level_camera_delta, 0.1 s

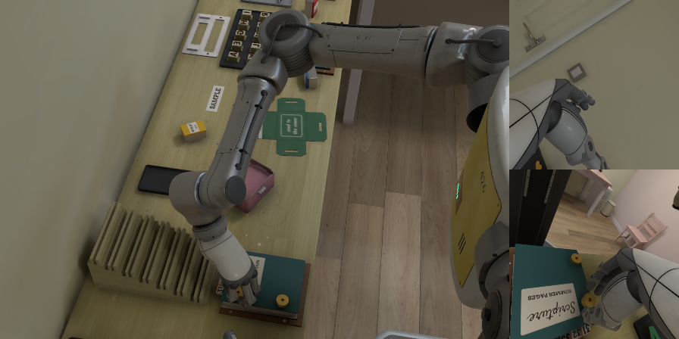R -21 1115 649, -1 100 0, 61 1 -79, 28, tips 15 28 134, 26 73 135, 7 73 136, -11 43 71. L -67 806 351, -67 -12 73, 73 2 68, 104, tips 9 10 133, 25 -112 135, 6 -113 135, -11 -113 131. Base. Camera 1176, 1 76 65, 100 -1 0

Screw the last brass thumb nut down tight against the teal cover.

R501500498501445499500t500500500i500500501m500500500r500500500 L500500500500500500500 B500500500
